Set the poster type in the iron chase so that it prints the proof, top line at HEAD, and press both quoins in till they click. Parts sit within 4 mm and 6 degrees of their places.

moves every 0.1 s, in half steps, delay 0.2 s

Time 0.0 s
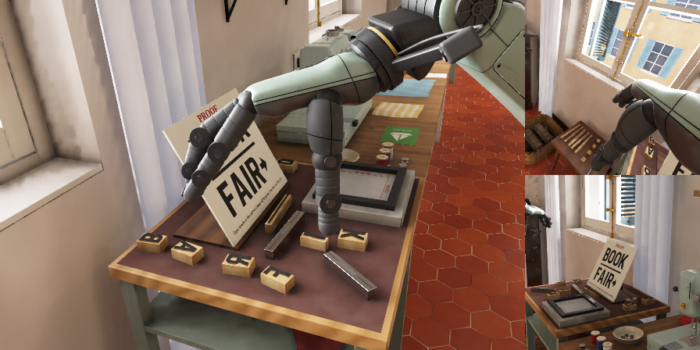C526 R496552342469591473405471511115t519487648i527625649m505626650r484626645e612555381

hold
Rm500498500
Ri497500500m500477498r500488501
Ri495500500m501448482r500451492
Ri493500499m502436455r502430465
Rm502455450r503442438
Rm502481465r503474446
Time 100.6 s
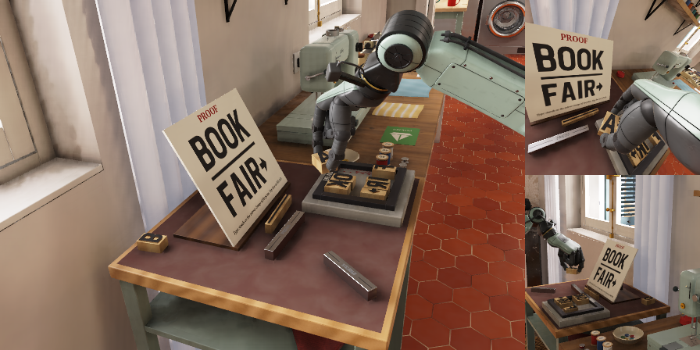C526 R523583440479597493469500595028t520524648i519587649m508554576r486552568e626558392

R542500545500466500500
R547500540498466501500
R552502538498468501500
R559504533499468503500
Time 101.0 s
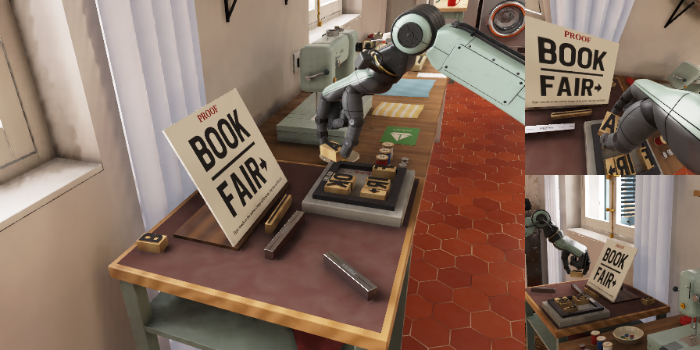C526 R530583451482597487445501583028t520524648i519587649m508554576r486552568e627558389

R561506527499468503500
R561518527498466501500
R559540528496462502500
R556556527497464503500
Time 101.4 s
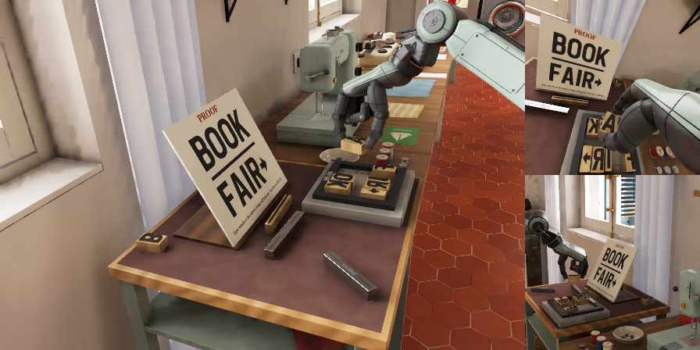C526 R543584459484597481425501567028t520524648i519587649m508554576r486552568e625558388

R546558523499472503500
R533550514498480501500
R518534505497488499500
R508520503499494498500
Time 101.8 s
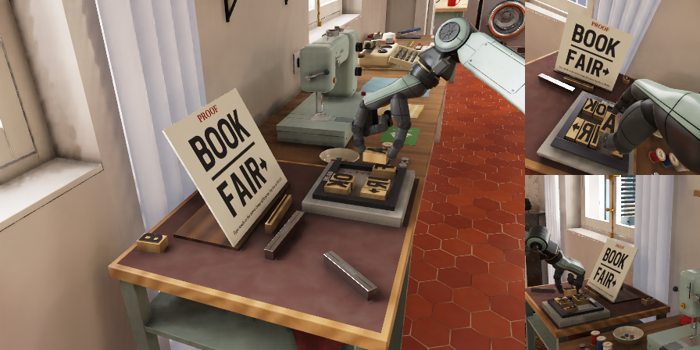C526 R555594464487596475411499545028t520524648i519587649m508554576r486552568e622558391

R503510501
R500504500
R500502500
hold
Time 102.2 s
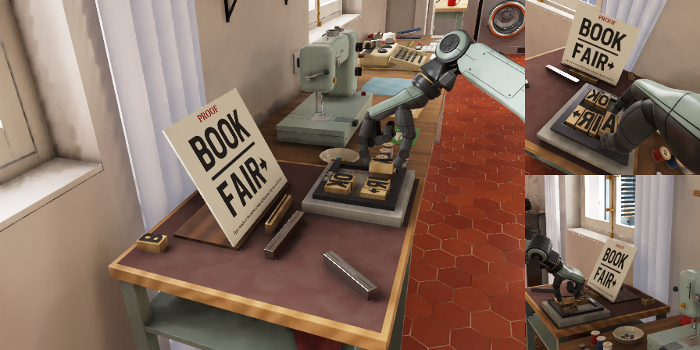C526 R557600465488596473408500540028t520524648i519587649m508554576r486552568e622558393

hold
R496500502498498496500
R495500502495498494500
R495504502495498494500
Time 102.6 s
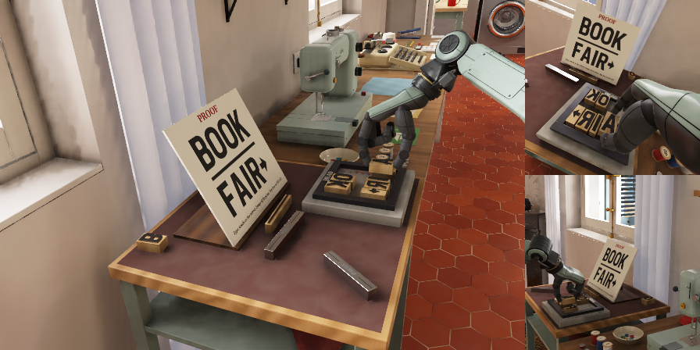C526 R557600465489596473408501540028t520524648i519587649m508554576r486552568e622558393

R496510502496500495500
R498516501498500496500
R500520500
R502518499
